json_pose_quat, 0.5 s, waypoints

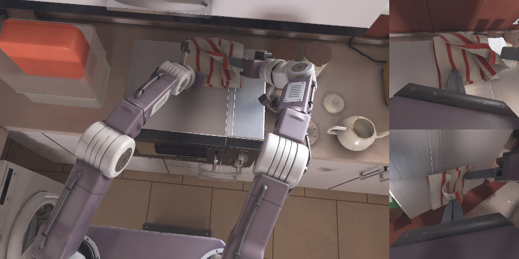R 683 -176 1262, 51 59 -63, -33 81 48, 2. L 659 -61 1200, 52 -19 -84, -34 -94 0, 0. Camera 158 -109 2122, 32 4 -95, 10 -99 0
{"right": {"position": [0.683, -0.176, 1.262], "rotation": [0.310, -0.084, 0.899, 0.296], "gripper": 0.002}, "left": {"position": [0.659, -0.061, 1.200], "rotation": [0.050, 0.944, -0.164, 0.281], "gripper": 0.000}}

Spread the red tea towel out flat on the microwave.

{"right": {"position": [0.635, -0.166, 1.259], "rotation": [0.310, -0.084, 0.900, 0.296], "gripper": 0.000}, "left": {"position": [0.601, -0.045, 1.201], "rotation": [0.044, 0.954, -0.166, 0.247]}}
